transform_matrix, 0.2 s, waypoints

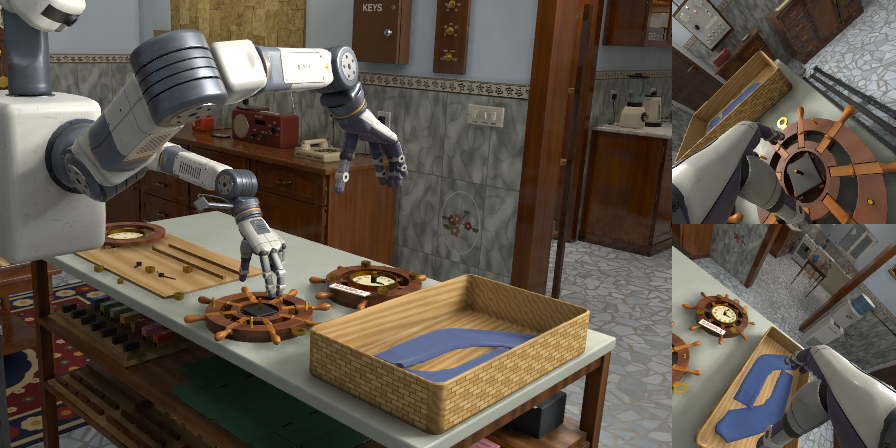R 435 -448 354, 0 0 -100, 100 0 0, 96, tips 15 -12 123, 21 106 124, 4 106 125, -13 107 122, -28 104 102. L 446 -148 84, 0 0 -100, 5 100 0, 96, tips 15 12 123, 23 -105 125, 6 -107 125, -10 -41 66, -22 -39 60. Base. Camera -483 -1298 599, 69 68 -25, 71 -70 3
right matrix: 0.003 1.000 0.002 0.435 1.000 -0.003 0.000 -0.448 0.000 0.003 -1.000 0.354; gripper: 0.096; thumb: 0.015 -0.012 0.123; index: 0.021 0.106 0.124; middle: 0.004 0.106 0.125; ring: -0.013 0.107 0.122; little: -0.028 0.104 0.102
left matrix: -0.999 0.050 0.004 0.446 0.050 0.999 -0.003 -0.148 -0.005 -0.003 -1.000 0.084; gripper: 0.096; thumb: 0.015 0.012 0.123; index: 0.023 -0.105 0.125; middle: 0.006 -0.107 0.125; ring: -0.010 -0.041 0.066; little: -0.022 -0.039 0.060
base: 0.000 0.000 0.000

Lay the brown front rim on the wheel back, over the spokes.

right matrix: 0.003 1.000 0.002 0.436 1.000 -0.003 0.000 -0.449 0.000 0.002 -1.000 0.353
left matrix: -0.999 0.051 0.003 0.446 0.051 0.999 0.000 -0.117 -0.003 0.000 -1.000 0.084; index: 0.023 -0.106 0.124; middle: 0.006 -0.107 0.126; little: -0.021 -0.039 0.060
